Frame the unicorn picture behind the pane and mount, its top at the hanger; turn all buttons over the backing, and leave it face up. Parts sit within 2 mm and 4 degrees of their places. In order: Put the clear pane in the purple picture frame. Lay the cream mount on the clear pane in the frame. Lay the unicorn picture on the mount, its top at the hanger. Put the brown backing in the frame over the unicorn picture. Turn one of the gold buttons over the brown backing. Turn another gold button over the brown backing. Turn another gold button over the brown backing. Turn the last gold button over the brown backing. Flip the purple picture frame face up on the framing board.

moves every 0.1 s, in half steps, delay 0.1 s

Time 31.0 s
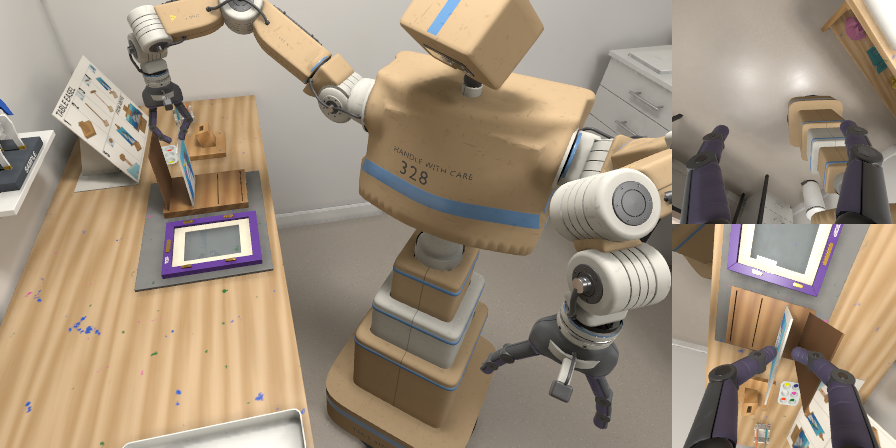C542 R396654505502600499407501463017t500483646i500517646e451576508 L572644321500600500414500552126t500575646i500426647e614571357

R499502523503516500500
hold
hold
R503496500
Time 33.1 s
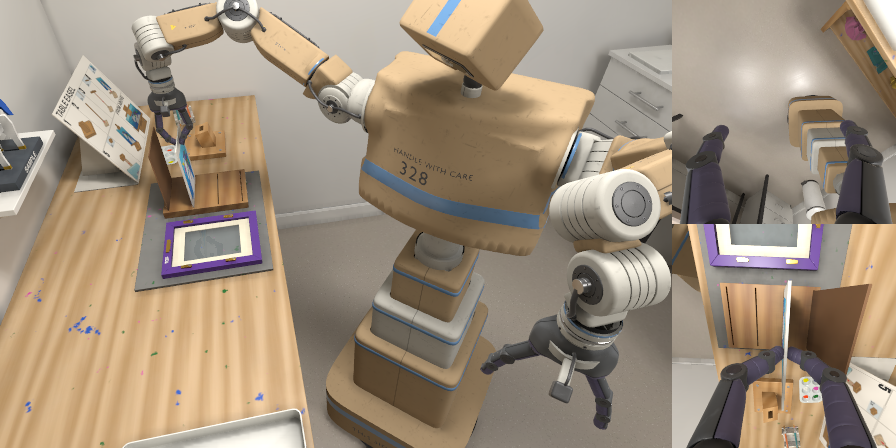C542 R394662512502600500402502479000t500494646i500508647e449582512 L572644321500600500414500552126t500575646i500426647e614571357

R504456495500498500500i500467477
R511462467500482500500t500523486i500466477
R519472431500464503500i500466478
R528486400500446503500
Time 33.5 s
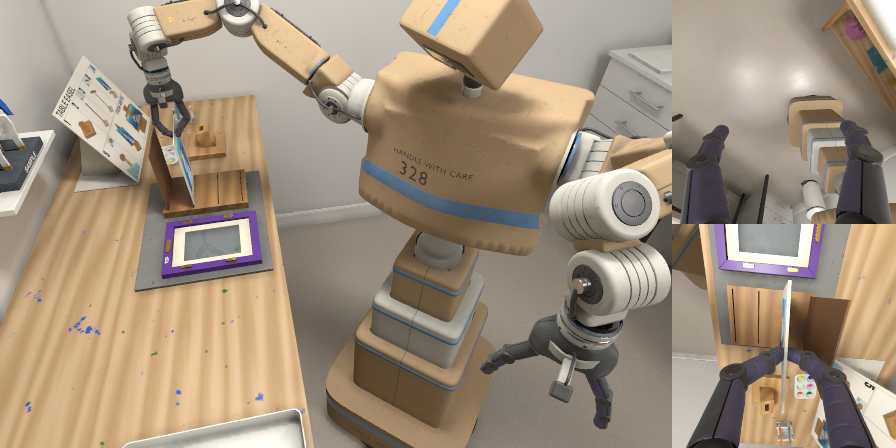C542 R395655507502600500404502471000t500495645i500508646e451578508 L572644321500600500414500552126t500575646i500426647e614571357

R537492381500432503500
R550498386498412501500
R565498403497396500500e523468488
R573496427497390500500
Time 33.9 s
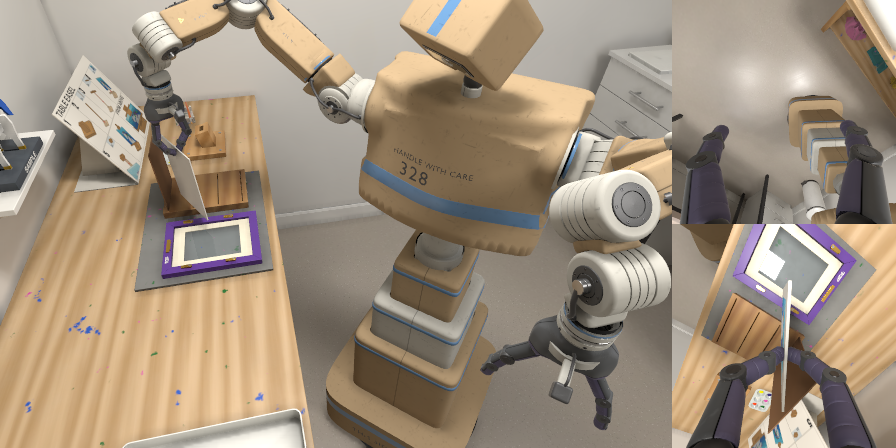C542 R403654484500600501432500426000t500495645i500508646e454572506 L572644321500600500414500552126t500575646i500426647e614571357

R577496439499386498500e520480503
R575498447499384498500e508496511
R568500455499388498500e504500512
R563504464499388498500e503502510
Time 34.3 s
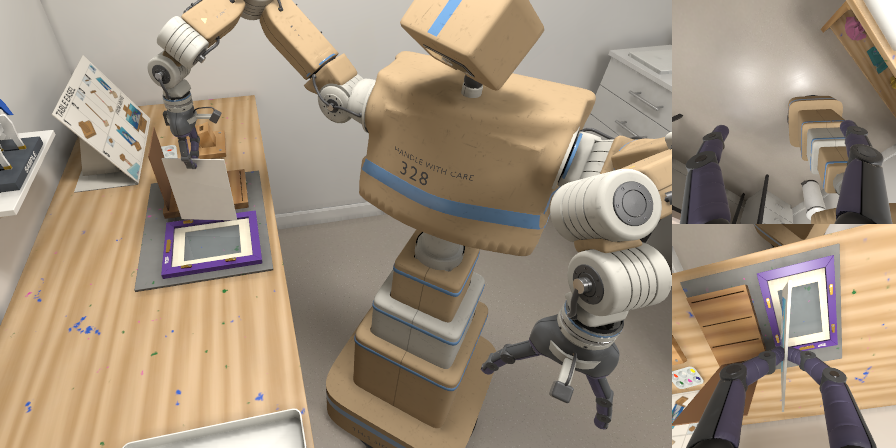C542 R418654472500600501507501400000t500495645i500508646e459567507 L572644321500600500414500552126t500575646i500426647e614571357

R561504472499388498500e502502509
R558504477499390498500e504498505
R555502480499396498500e501500502
R544502482500412500500e495508504
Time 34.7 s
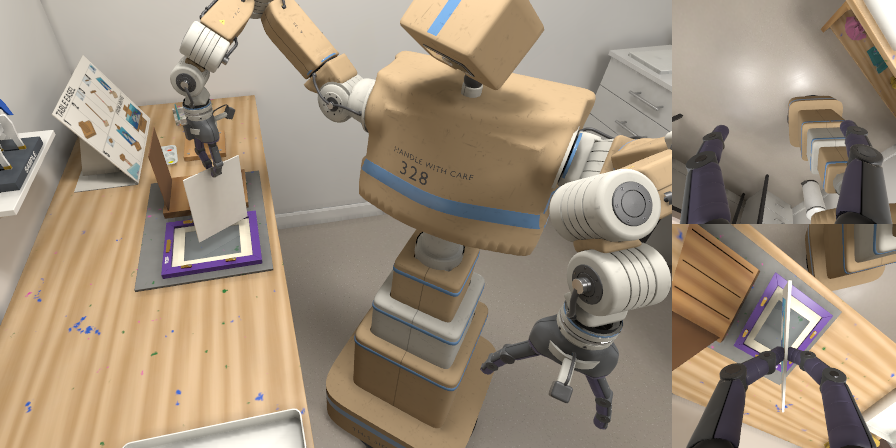C542 R429656466500600500575500434000t500495645i500507646e460567510 L572644321500600500414500552126t500575646i500426647e614571357

R535502487500432500500e493508500
R521500492499462498500
R512498496499484498500
R506496501
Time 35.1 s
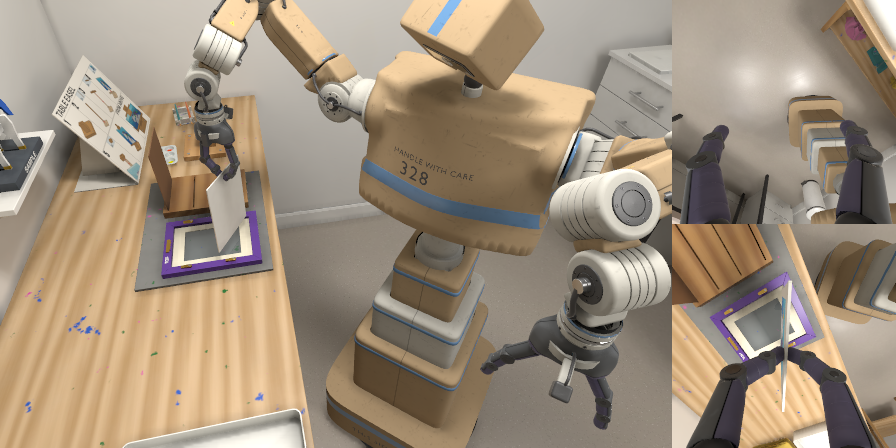C542 R435657463500600500596500471000t500495645i500507646e460568510 L572644321500600500414500552126t500575646i500426647e614571357

R504496502500500500500
hold
hold
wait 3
R503506500
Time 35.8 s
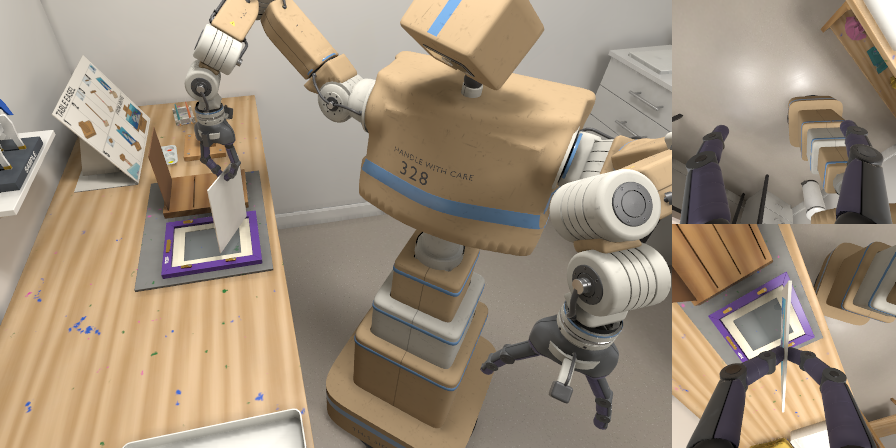C542 R435657463500600500596500471000t500495645i500507646e460568511 L572644321500600500414500552126t500575646i500426647e614571357

R503516500501496502500
R507520502500488500500
R512518506500478500500
R520508507500468497500
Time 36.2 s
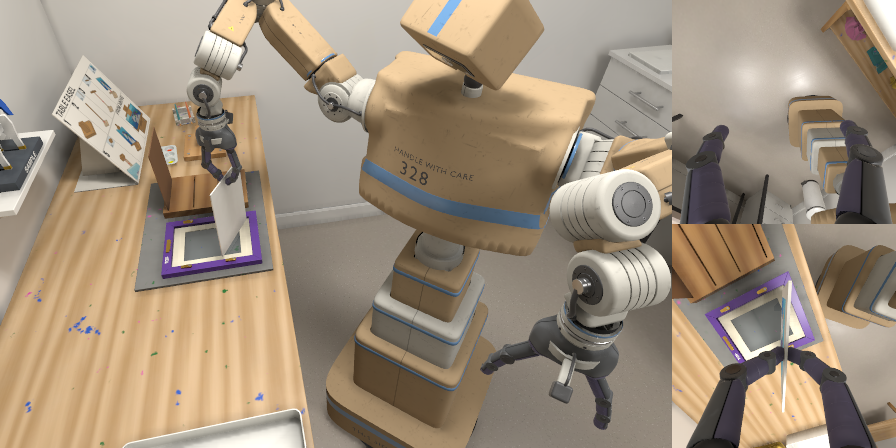C542 R436660463501600500597500477000t500495645i500507646e458569510 L572644321500600500414500552126t500575646i500426647e614571357

R527500510500460497500
R533496511499456496500
R533496511499458496500
R530496510500464497500
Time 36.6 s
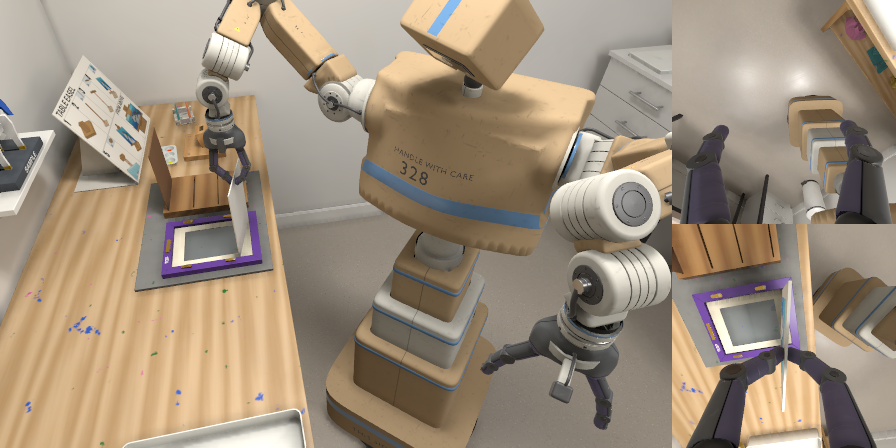C542 R441661465503600500600497504000t500495645i500507646e459570512 L572644321500600500414500552126t500575646i500426647e614571357

R525498507500472497500t500517491i500473485
R506498501501484492500t500506497i500490496
R485500496502494486500t500499500i500501500
R465502493505500479500t500497500i500503500
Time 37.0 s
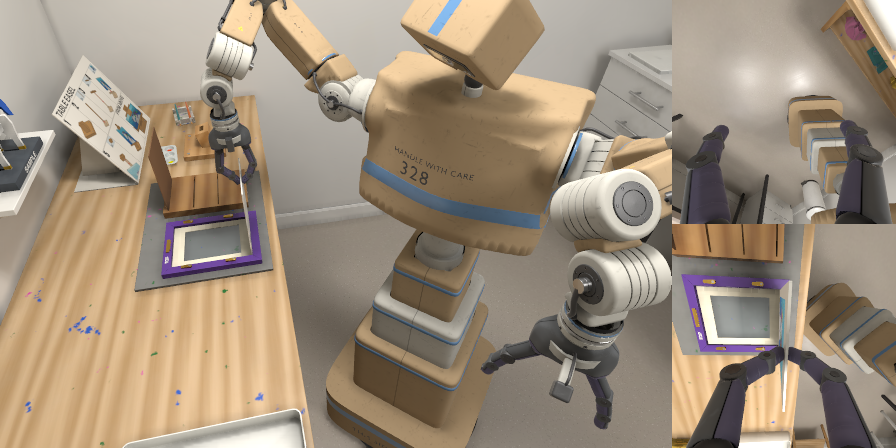C542 R444661466507600502597493521000t500494645i500508646e460570513 L572644321500600500414500552126t500575646i500426647e614571357

R454504492507502475500t500500499i500500499
R445504489505502479500t500499500i500501500
R442506488t500493500i500505500
R439514488498500501500t500486500i500512500
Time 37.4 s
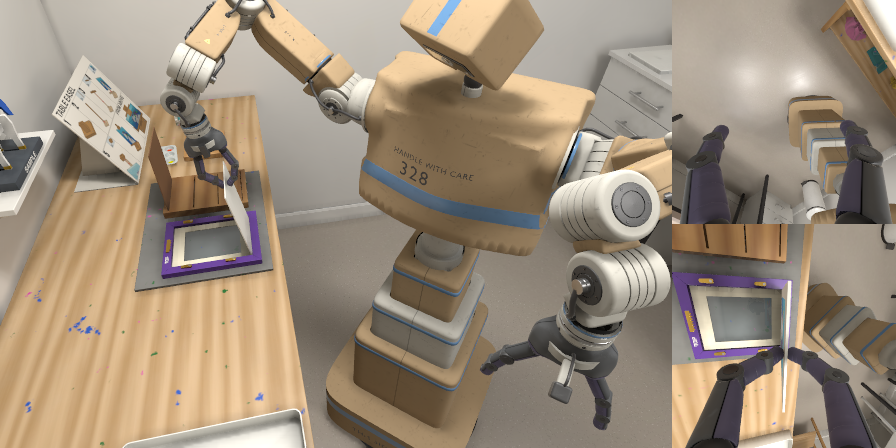C542 R433663463522597505595477520002t500492645i500510646e454571502 L572644321500600500414500552126t500575646i500426647e614571357

R436524487496500508500t500491500i500507500
R433536487493500508500t500491500i500509500
R433544487492502503500t500494501i500506501
R436552487493502500500t500494501i500507501
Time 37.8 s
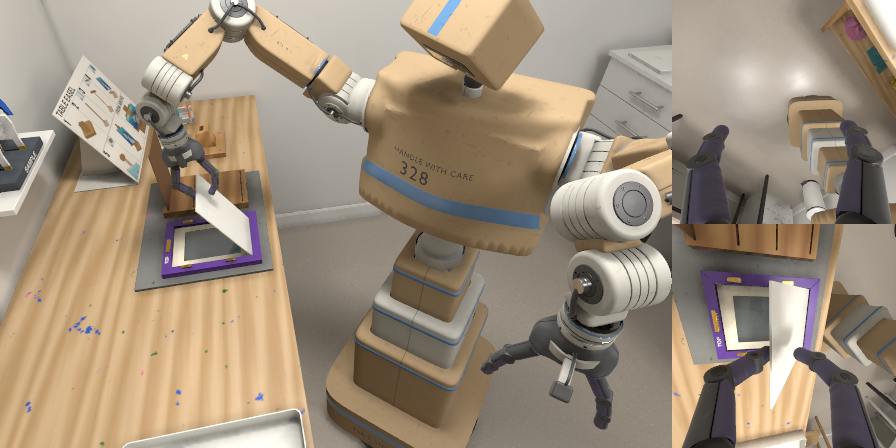C542 R420669461520598502596480521024t500479645i500520646e448575493 L572644321500600500414500552126t500575646i500426647e614571357

R440560489490502500500t500494500i500506500
R450562492490502500500i500505500
R456566495488502501500t500495500i500505500
R468566494488500501500t500496500i500505500
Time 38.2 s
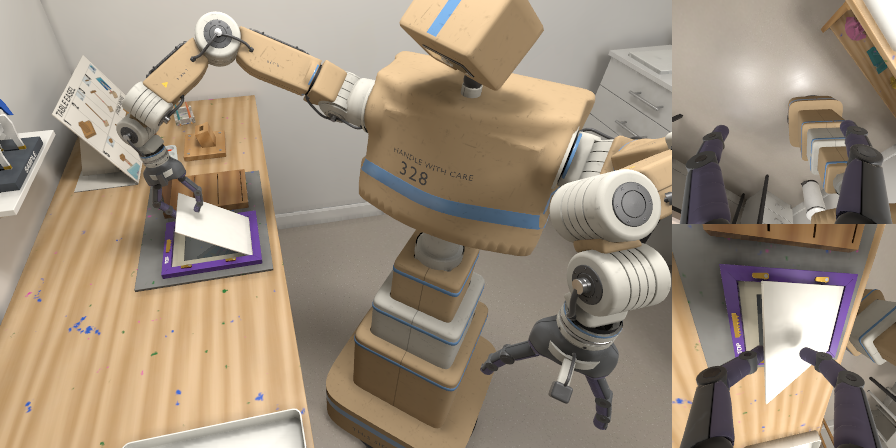C542 R407682458522598496596479521038t500472646i500527647e441585486 L572644321500600500414500552126t500575646i500426647e614571357

R478566497490502500500t500495500i500506500
R486558498491502502500t500496500
R494552499491502502500t500495500i500506500
R501540502i500504500
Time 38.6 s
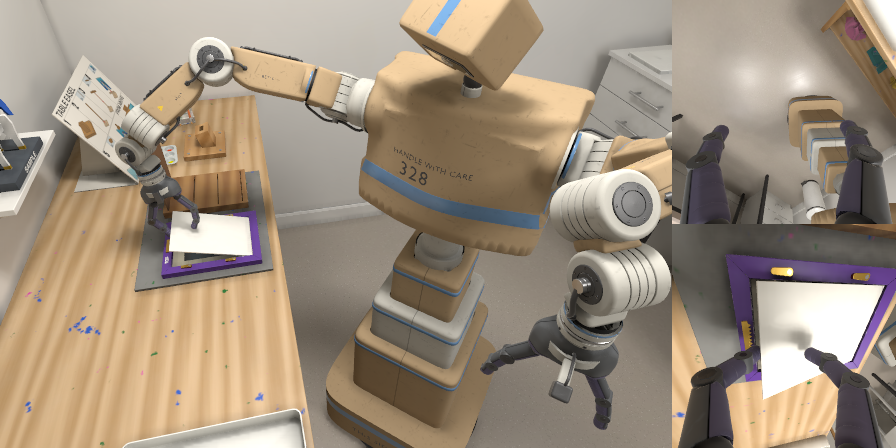C542 R402696457522597490596480522049t500467646i500532647e437597484 L572644321500600500414500552126t500575646i500426647e614571357

R504530502
R499514498497500502500t500499500
R490502497498500504500
R488490497498502504500
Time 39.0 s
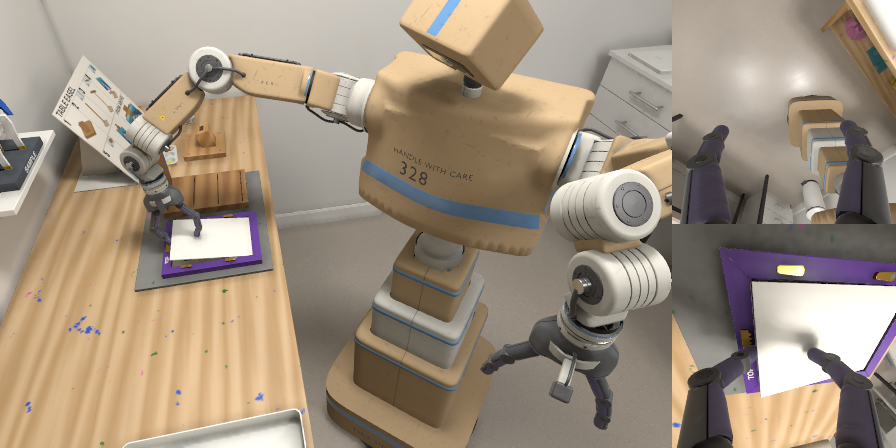C542 R402701457522597488596481522056t500463646i500535647e436602485 L572644321500600500414500552126t500575646i500426647e614571357

R492484499498502504500
R498486501
hold
hold
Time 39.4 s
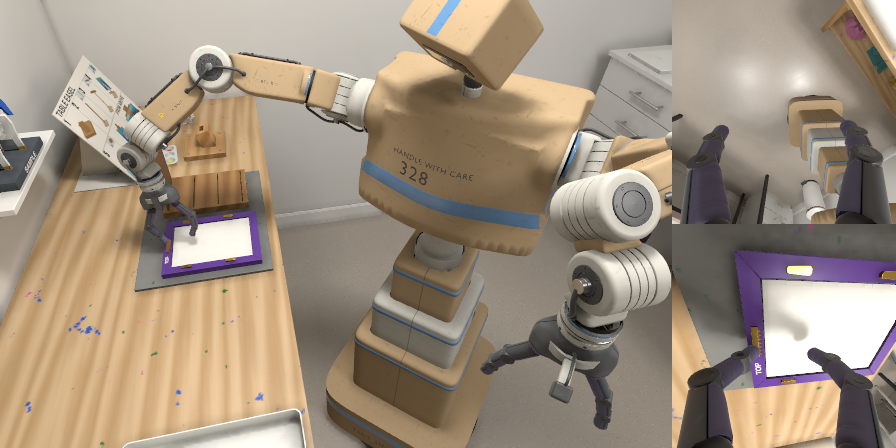C542 R400700457520597486596483521056t500463646i500536647e436601485 L572644321500600500414500552126t500575646i500426647e614571357

hold
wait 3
R502484503504512502500t500512500i500488500
R499470508508530504500
R495446514513556508500t500512500i500488500
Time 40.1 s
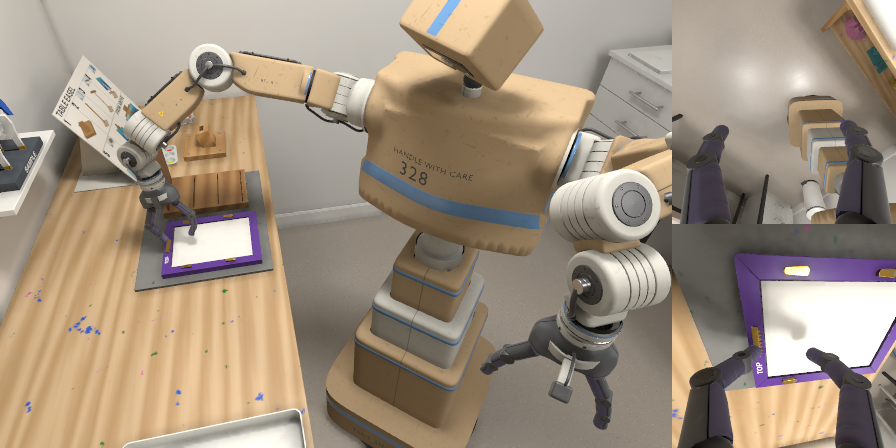C542 R399698457518597487597484516046t500468646i500531647e436600485 L572644321500600500414500552126t500575646i500426647e614571357

R493426520518580511500t500512500i500488500
R489408523522600513500t500507498i500490497
R487400527524610512500t500504500i500496500
R486398525519614506500t500506498i500491497
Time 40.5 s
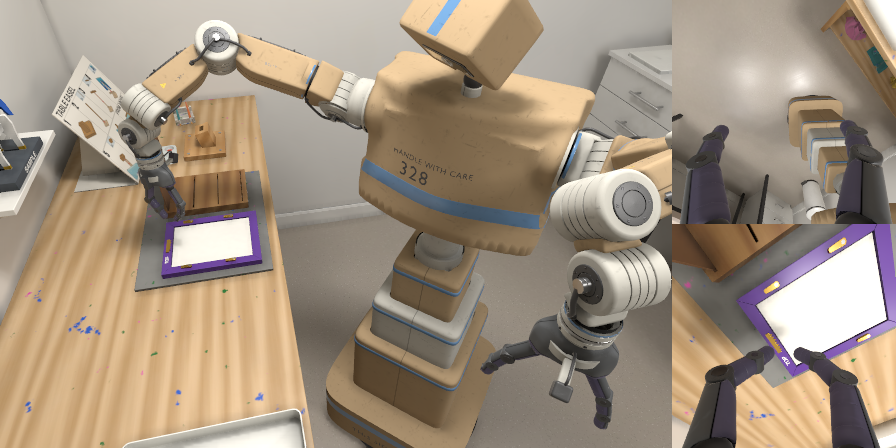C542 R396683461504600493590493457020t500481645i500517646e439592492 L572644321500600500414500552126t500575646i500426647e614571357

R485398526513618501500t500514495i500481492
R484402529507618500500t500503499i500495499e516462471
R485408533503618500500t500507498i500489496e518458467
R482416546500620500500t500492504i500511505e515466469
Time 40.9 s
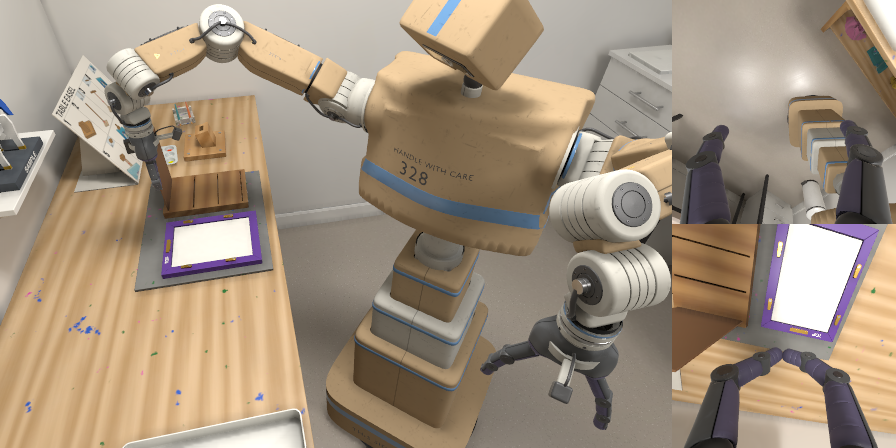C542 R392664467500600500529500404001t500489643i500507642e442584491 L572644321500600500414500552126t500575646i500426647e614571357

R477434559500618500500t500494503e508484474
R470460581502618499500e496506478
R466484599502618499500e484526485
R462500614502612499500e471556487
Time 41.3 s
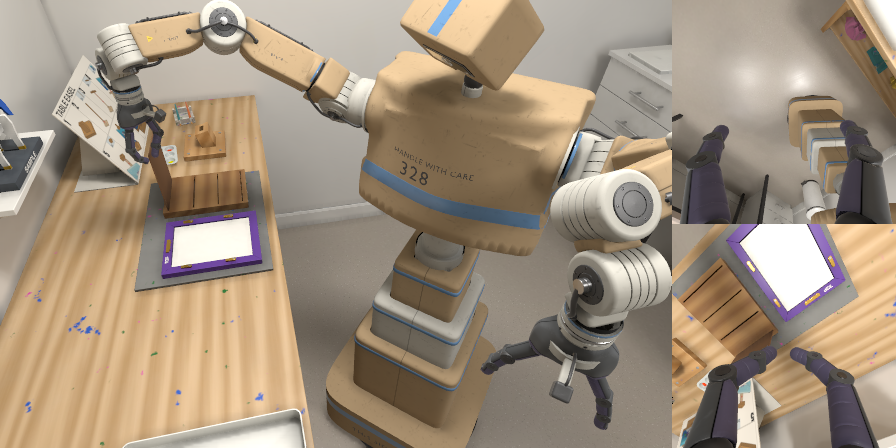C542 R387653481500600500447500415016t500483646i500515646e444580488 L572644321500600500414500552126t500575646i500426647e614571357

R460508621502606499500e462580493
R465510605502584499500
R476508582502562499500
R488504548503536500500
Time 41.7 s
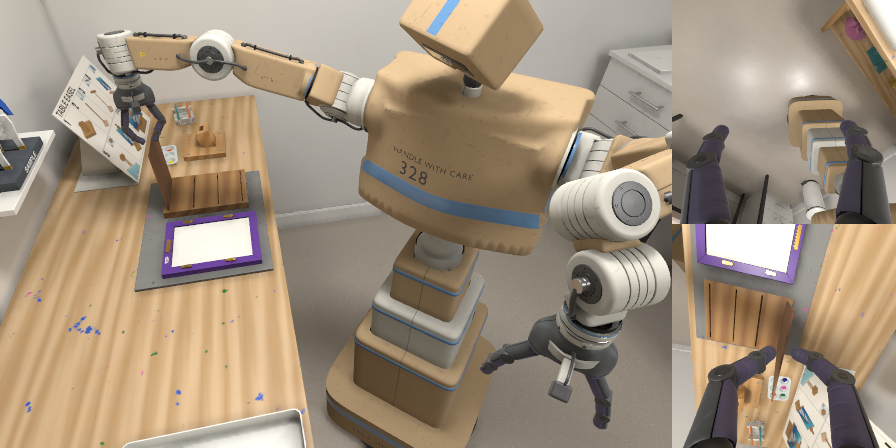C542 R378655503502600500405502467017t500483646i500516646e438594487 L572644321500600500414500552126t500575646i500426647e614571357

R498500524503518500500
hold
hold
hold
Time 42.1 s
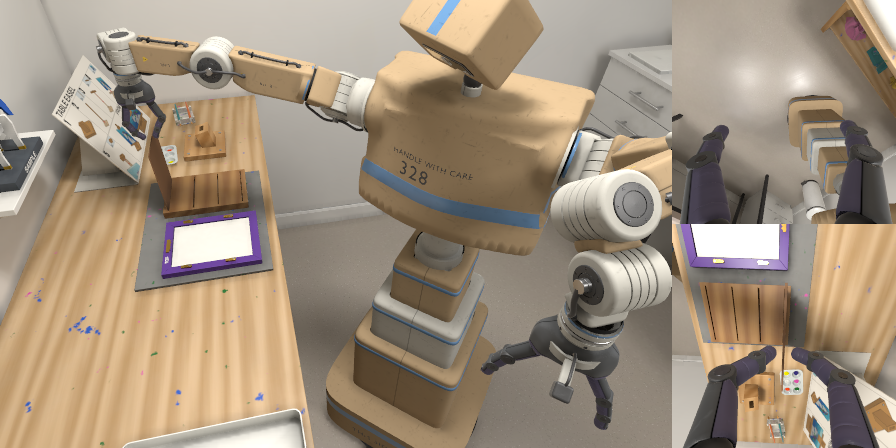C542 R377655508502600501402503479017t500483646i500516646e437599490 L572644321500600500414500552126t500575646i500426647e615571357

hold
hold
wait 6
R507510500498502501500
R507524500t500501500e502494506
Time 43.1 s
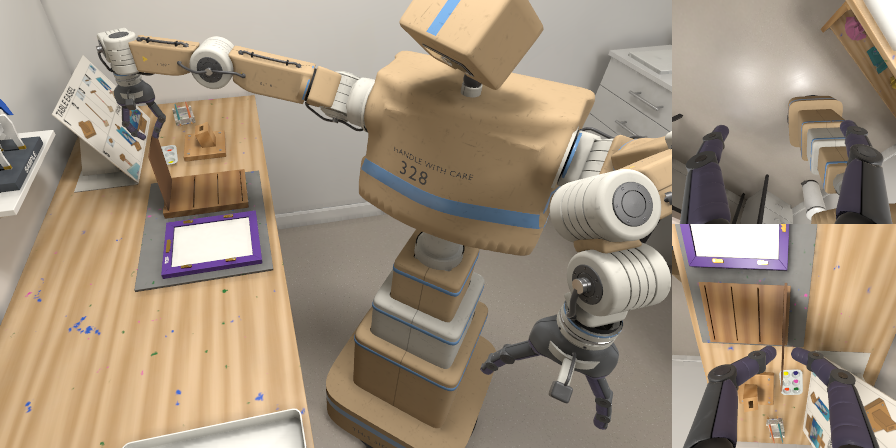C542 R377656508502600501402502479017t500483646i500516646e437599490 L572644321500600500414500552126t500575646i500426647e614571357

R507532500t500505498i500494498
R506530501t500505500i500496500
R506518501
Rt500503501i500498501
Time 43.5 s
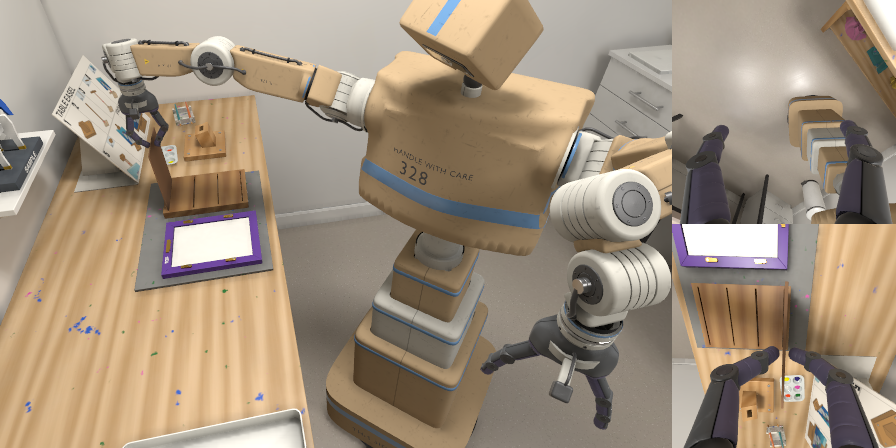C542 R377663508502600500402502480009t500487645i500513646e437599491 L572644321500600500414500552126t500575646i500426647e614571357

Rt500504501i500497501
Rt500505500i500496500
Rt500505500i500495500
Rt500505500i500495500
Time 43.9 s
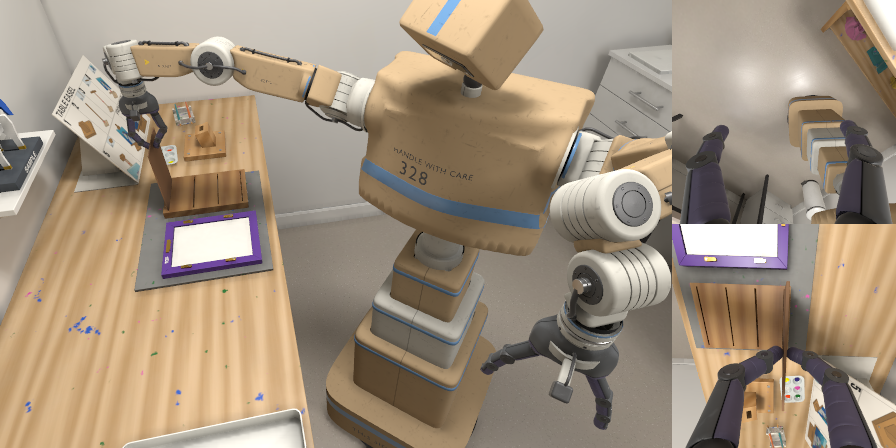C542 R378663508502600500402502480002t500492646i500510647e437599491 L572644321500600500414500552126t500575646i500426647e614571357

R504486502t500505498i500493497
R504474502t500514492i500480489
R504464499t500522486i500468479
R508458494500494500500t500524485i500466477
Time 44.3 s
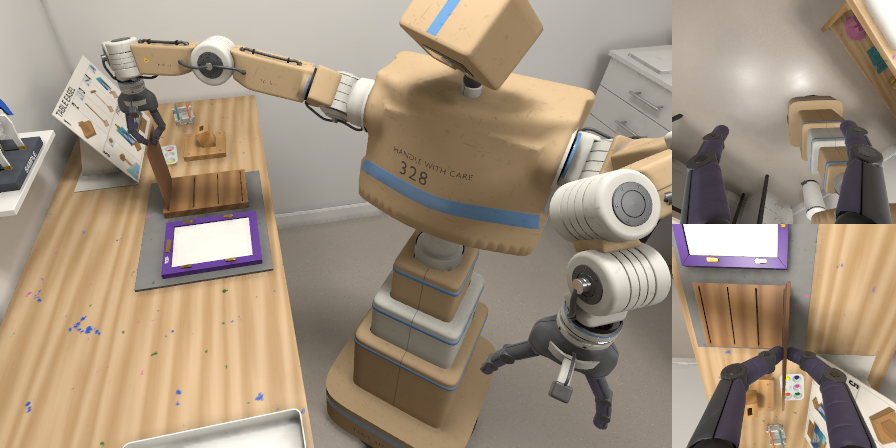C542 R377660508502600500402502480000t500494646i500508646e437598491 L572644321500600500414500552126t500575646i500426647e614571357

R524462475498470501500i500466477
R544474455498442501500
R572484442498414501500
R589492439501394502500e557412575
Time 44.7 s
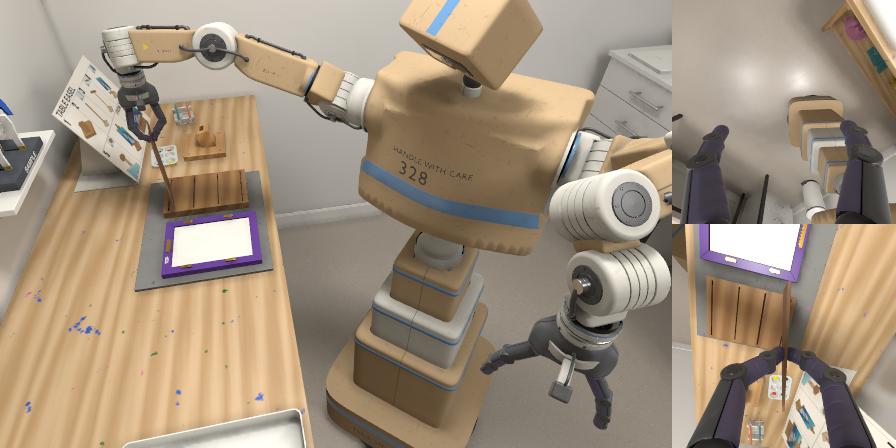C542 R382654502501600500411501454000t500495645i500508646e440590490 L572644321500600500414500552126t500575646i500426647e614571357

R595496440501386502500e561428579
R595498437500382500500e557444560
R593500437500386500500e544462540
R596502435500382500500e536474528
